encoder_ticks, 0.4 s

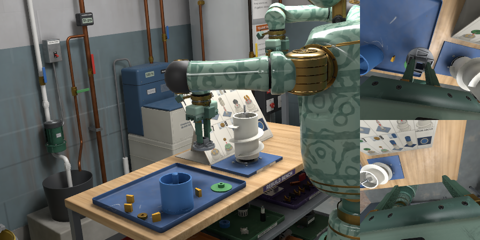R joints 137 63 -119 111 -107 111 -173, 426 -331 318, 0 0 -100, 0 -100 0, 110. L joints 98 29 -101 99 117 -95 -89, 481 116 156, 2 0 -100, -11 -99 0, 26. Torso joints 337. Base. Camera -400 1300 613, 62 -75 -25, -78 -62 -8
3609,2765,691,3309,827,3310,83,110,3162,2383,901,3170,3379,968,1039,26,337,0,0,2048

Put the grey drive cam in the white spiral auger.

3611,2766,691,3309,827,3312,83,110,3281,2300,903,3187,3516,927,1138,0,336,0,0,2048
